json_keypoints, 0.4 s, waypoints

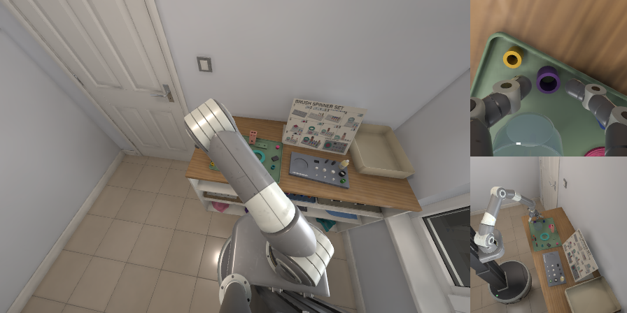R 552 358 903, 4 1 -100, 94 33 4, 39, tips 0 -32 176, 30 125 157, 0 30 178, -30 114 166. Base. Camera 11 166 1724, 56 7 -83, 13 -99 0
{"arm": {"points": [547.4, 356.5, 1023.1, 524.6, 348.2, 902.0, 580.0, 367.8, 904.5], "thumb": [0.0, -32.2, 175.9], "index": [30.3, 124.5, 157.2], "middle": [0.0, 29.9, 178.3], "ring": [-30.3, 114.5, 165.6]}, "base": [0.0, 0.0, 0.000]}

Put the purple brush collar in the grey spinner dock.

{"arm": {"points": [549.2, 356.5, 1016.4, 533.1, 351.0, 895.7, 573.7, 365.0, 897.3], "thumb": [0.0, -24.2, 175.9], "index": [30.3, 124.3, 157.4], "middle": [0.0, 20.8, 178.3], "ring": [-30.3, 124.4, 156.6]}, "base": [0.1, 0.0, 0.000]}
